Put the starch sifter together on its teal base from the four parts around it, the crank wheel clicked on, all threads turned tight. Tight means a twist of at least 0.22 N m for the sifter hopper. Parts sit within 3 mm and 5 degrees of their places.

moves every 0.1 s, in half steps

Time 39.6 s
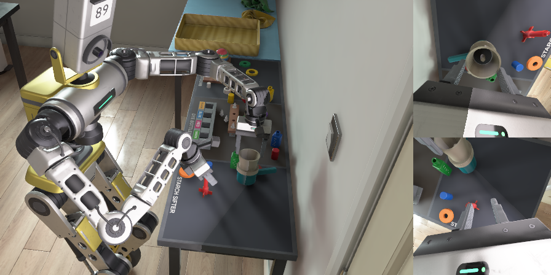C538 R509729489547586519538499408040e446715424 L545729518499599490401500510072e507679583

R450498549497544513500e541480541 L517512537496416499500
R460500540497534510500e537472530 L515514533496416499500
R473500527498524509500e528474520 L514518530496414499500
R486500514501512506500e515484507 L514522524497414497500
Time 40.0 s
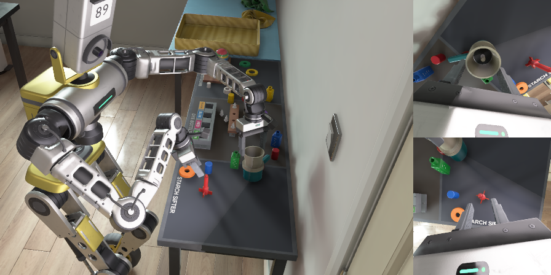C538 R502729497544589507516499401040e454710431 L548731524507599487414500448072e504680590

R495502503500504503500 L514530521497416497500
R500502500 L510542519498418499500
L507552516502422501500
L504550511503438503500
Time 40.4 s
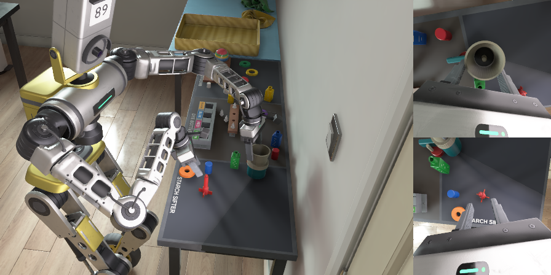C538 R501729497544590506515500401040e455709431 L551738528516598493458500409068e503682592

L503538505502458501500
L503512500498478499500
hold
hold
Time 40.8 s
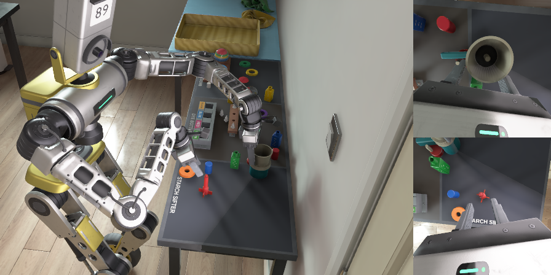C538 R502729497544590507515500401040e455709431 L551741528517598494471500404068e503684592

L500500500500500500532
hold
hold
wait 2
L501498498500496503500
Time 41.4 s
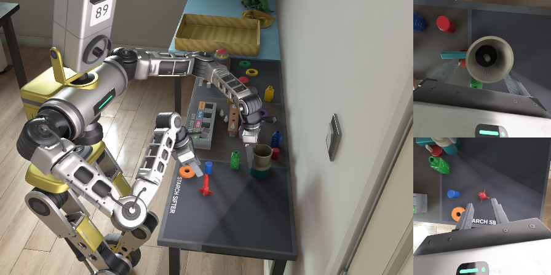C538 R502729497544590507516500401040e455709431 L551741528517598494471500404100e503684592

L504496498502492504500
L508492496502484507500
L511490493502476510500
L512490492503474513500
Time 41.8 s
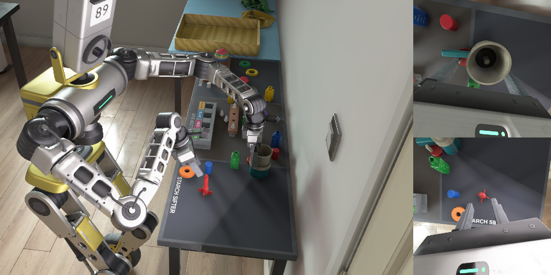C538 R502729497544590507515500401040e455709431 L553739527512599498483500401100e504684587

L513488493501472514500
L513488493500472513500
L512488494501474511500
L509492495501480508500
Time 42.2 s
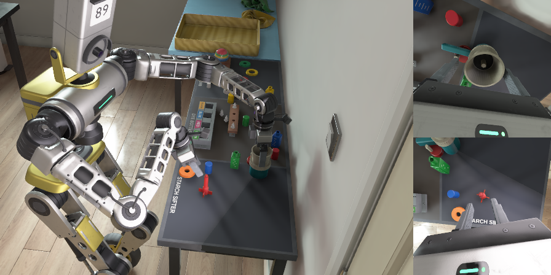C538 R502729497544590506515500401040e455709431 L555737526503600500504500400100e507683580

L507494495501486506500
hold
hold
L500500500500500500460
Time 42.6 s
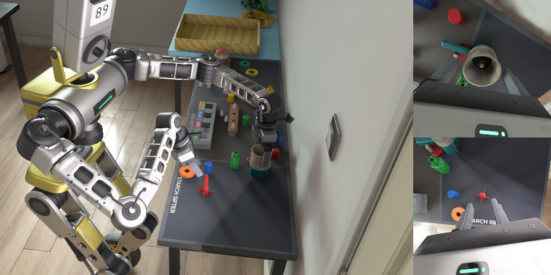C538 R502729497544590507516500401040e455709431 L556736525500600500510500400100e507682578

L502500501500500500460
L500500500500500500460
L500500500500500500490
L500500500500500500490
L500500500500500500490
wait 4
L500490500
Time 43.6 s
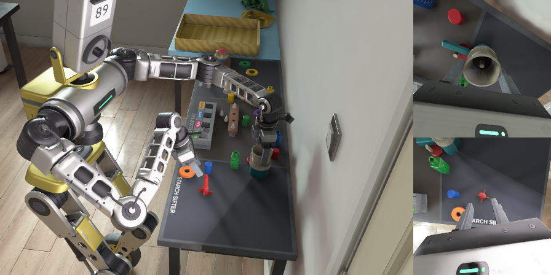C538 R502729497544590507515500401040e455709431 L556736525500600500510500400072e507682578

L500478500
L498458499500504500500
L495448493500510500500
L492452488500524500500
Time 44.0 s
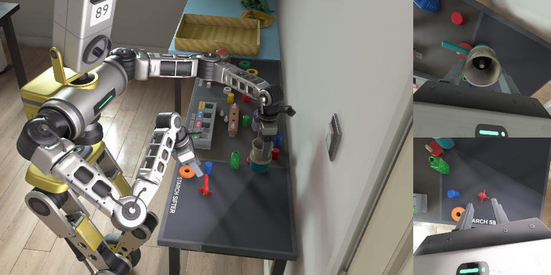C538 R502729497544590507515500401040e455709431 L556727524500600500504500400072e508679578

L488466483500542500500
L486480479500560500500
R501500498 L483490476500570500500
R506500489500494497500e498486480 L482496475500574500500
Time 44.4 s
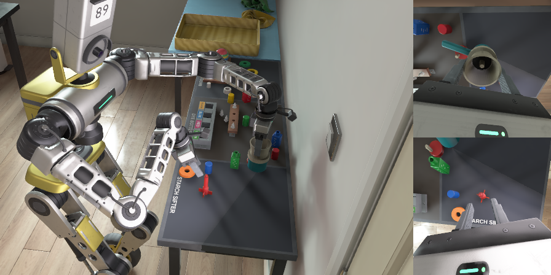C538 R502729497544590507516500401040e455709431 L552723519500600500459500409072e508677576

R512500476501488496500e493476458 L480498474500576500500
R519500458502480494500e480480440 L482500472500576500500
R528500443503472490500 L482500472500576500500
R534498433504466488500 L482500472500576500500
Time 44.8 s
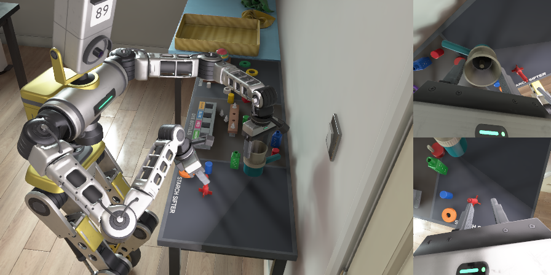C538 R507729487547587516533500406040e450705419 L548724513500600500416500446072e509677574

R536500431506464489500 L480500471500574500500
R536500431506466489500 L479500472499574502500
R533500431506464489500 L480500474499576502500
R533500431506464489500 L482500472500576500500
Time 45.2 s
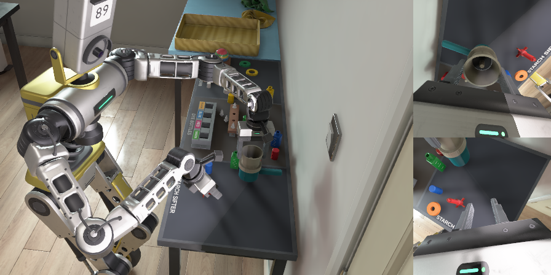C538 R514729471547582533557500418040e439703406 L544724507499600500400499501072e509677570

R534500430506464489500 L482500472500576500500
R531500430508464491500 L482500472500576500500
R532500433509464492500 L482500472498576499500
R532502436510464490500 L482498472498576499500
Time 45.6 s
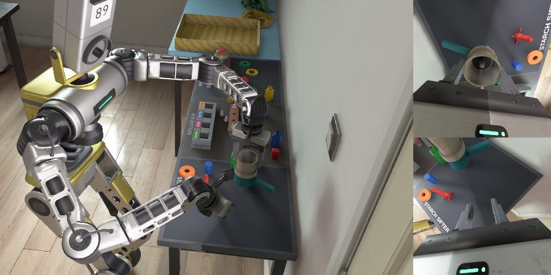C538 R522729456541576550577501436040e434701401 L540724501500600500417500555072e510676567

R528504443510464490500 L480500474500576500500
R523510459509464492500 L480500474500576500500
R522514476509464492500 L482502475500574500500
R518522497511464493500 L483504476500574500500
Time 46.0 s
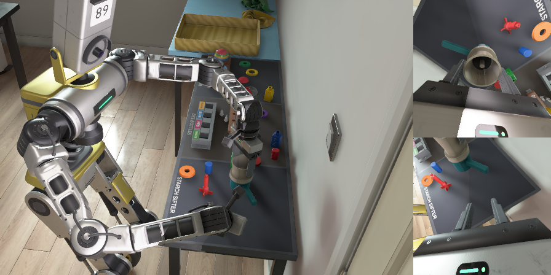C538 R527732448530569566591500459040e438702404 L536725495500600500460500592072e510676563

R513528513511464496500 L485510477500570500500
R509534530511466496500 L485522480500554500500
R506536541509468495500 L489532486500538500500
R504532537507476498500 L495530491500520500500
